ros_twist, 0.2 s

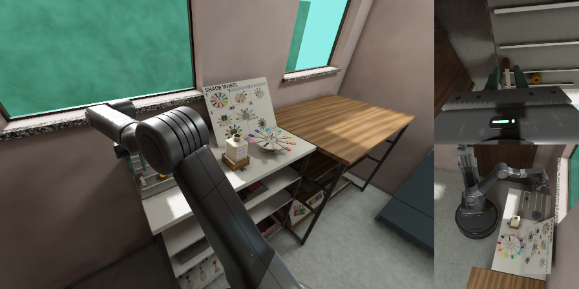R 67 623 45, -8 -18 -98, 97 -25 -4, 31. Base. Head 42 34. Camera -105 62 496, 62 56 -55, 67 -74 0

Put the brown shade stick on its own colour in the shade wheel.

twist: {linear: {x: -0.001, y: 0.003, z: -0.048}, angular: {x: 0.00, y: 0.00, z: 0.00}}
gripper: {position: 0.031}
cmd_vel: {linear: {x: 0.000, y: 0.000}, angular: {z: 0.00}}
head: {pan: 0.00, tilt: 0.00}
